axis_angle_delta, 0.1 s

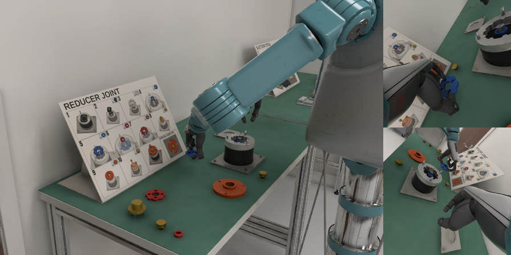R 491 -80 104, 0 0 -100, 25 97 0, 10, tips 16 29 124, 15 65 126, 7 43 74. L 457 230 60, 2 -3 -100, -94 35 -3, 30, tips 16 -16 107, 16 -78 108, 6 -45 64. Base. Camera -364 1022 589, 68 -64 -36, -68 -73 3

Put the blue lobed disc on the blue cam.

right position: 0.0 0.0 0.0; gripper: 1.1; thumb: 0.0 -0.1 0.0; index: 0.0 0.1 -0.1; middle: 0.0 0.0 0.0
left position: -1.0 -3.6 2.3; rotation: -0.15 -0.05 0.99 7.1; gripper: 1.5; thumb: 0.0 -0.5 0.0; index: 0.0 0.5 -0.1; middle: 0.0 0.0 0.0
